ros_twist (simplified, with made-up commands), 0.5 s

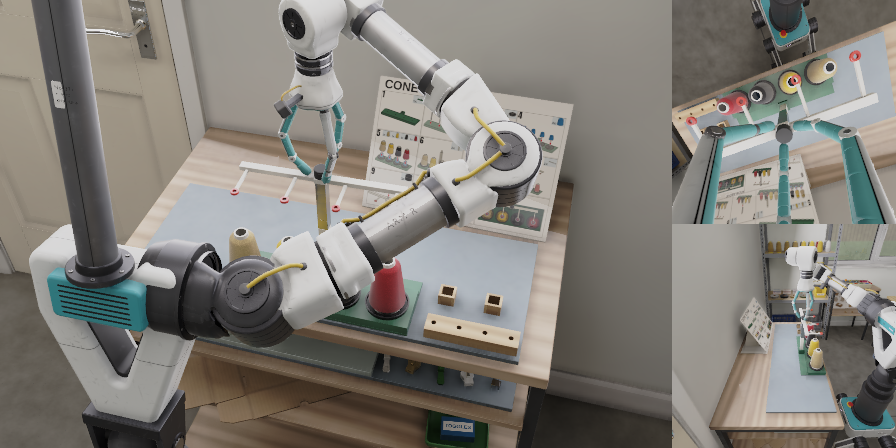R 442 -190 271, 0 0 -100, 79 62 0, 33, tips 0 -23 200, 19 11 200, -20 11 200. Base. Camera -555 -522 1103, 70 22 -68, 26 -96 -4

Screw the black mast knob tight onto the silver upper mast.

twist: {linear: {x: 0.000, y: 0.000, z: -0.001}, angular: {x: 0.00, y: -0.01, z: -0.07}}
gripper: {position: 0.023}
thumb: {thumb_x: 0.000, thumb_y: 0.012, thumb_z: 0.000}
index: {index_x: -0.011, index_y: -0.006, index_z: 0.000}
middle: {middle_x: 0.010, middle_y: -0.006, middle_z: 0.000}
cmd_vel: {linear: {x: 0.000, y: 0.000}, angular: {z: 0.000}}
